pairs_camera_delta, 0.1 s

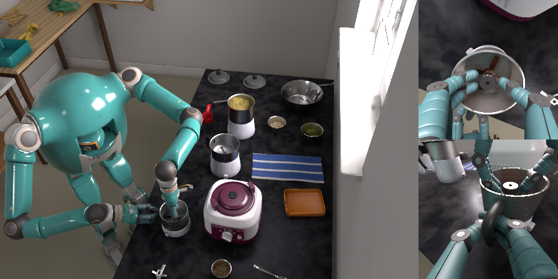R -196 283 1460, 89 8 45, 29 66 -70, 0, tips 0 9 140, 12 -7 143, -12 -6 144. L -132 273 1415, 6 72 69, 20 67 -71, 33, tips 0 25 145, 12 -24 147, -12 -25 147. Base. Camera 1244, -6 -73 -69

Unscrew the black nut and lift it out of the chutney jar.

R: thumb thumb_x=+0 thumb_y=+5 thumb_z=-3 index index_x=+0 index_y=-6 index_z=-3 middle middle_x=+0 middle_y=-7 middle_z=-4 | L: position x=-1 y=+0 z=+0 rotation rx=+1.3 ry=+19.1 rz=+18.8 grip=-1 thumb thumb_x=+0 thumb_y=+0 thumb_z=+0 index index_x=+0 index_y=+0 index_z=+0 middle middle_x=+0 middle_y=+0 middle_z=+0 | base forward=+0 left=+0 turn_left=+0.0
